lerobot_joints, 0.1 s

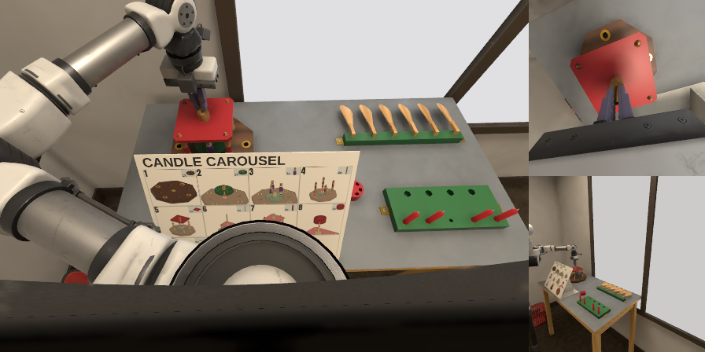R joints -70 97 86 105 83 91 -29, 711 141 194, 1 0 -100, -11 -99 0, 7. Torso joints 657. Base. Head -2 60. Camera 237 -2 652, 50 -2 -87, -3 -100 0
{"j1.pos": -69.8, "j2.pos": 96.6, "j3.pos": 86.3, "j4.pos": 105.3, "j5.pos": 82.9, "j6.pos": 91.3, "j7.pos": -29.3, "grip.pos": 6, "t1.pos": 657.3, "forward.pos": 0.0, "left.pos": 0.0, "turn_left.pos": 0.0, "pan.pos": -1.9, "tilt.pos": 60.0}

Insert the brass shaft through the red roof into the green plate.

{"j1.pos": -69.9, "j2.pos": 96.5, "j3.pos": 86.5, "j4.pos": 105.4, "j5.pos": 83.3, "j6.pos": 91.1, "j7.pos": -29.4, "grip.pos": 0, "t1.pos": 657.4, "forward.pos": -0.1, "left.pos": -0.1, "turn_left.pos": 0.0, "pan.pos": -1.9, "tilt.pos": 60.0}
